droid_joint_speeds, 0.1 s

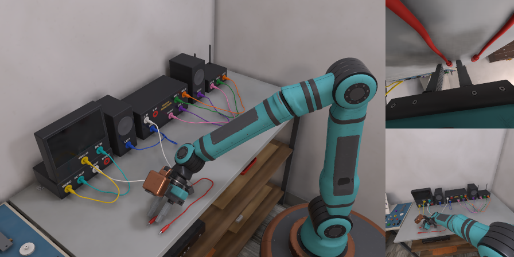R joints -33 2 125 78 41 -108, 528 477 16, 9 82 -56, -99 11 0, 29. Camera -19 1035 955, 46 -66 -60, -83 -56 -2

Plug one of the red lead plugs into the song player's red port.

[0.01, -0.01, 0.00, -0.01, 0.01, 0.01, 1.00]
